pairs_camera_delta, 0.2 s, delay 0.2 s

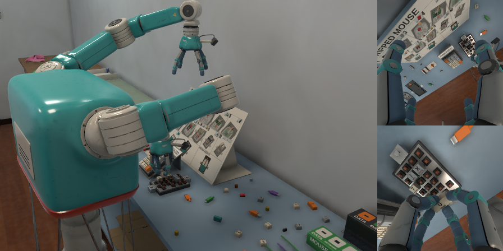R -95 162 1287, 1 93 36, -86 19 -47, 11, tips 0 -11 122, 22 0 123, 0 13 123, -21 0 122. L 7 -214 1352, -1 93 37, 58 30 -76, 126, tips 0 73 123, 73 0 123, 0 -73 123, -73 0 123. Base. Camera 702, 1 -93 -37

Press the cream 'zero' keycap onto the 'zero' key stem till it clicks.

R: position x=-29 y=-6 z=+15 rotation rx=+0.6 ry=+0.3 rz=+0.5 grip=-11 thumb thumb_x=+0 thumb_y=+6 thumb_z=-3 index index_x=-9 index_y=+0 index_z=-4 middle middle_x=+0 middle_y=-11 middle_z=-6 ring ring_x=+9 ring_y=+0 ring_z=-3 | L: position x=+0 y=+0 z=+0 rotation rx=+0.0 ry=+0.0 rz=+0.0 | base forward=+0 left=+0 turn_left=+0.0
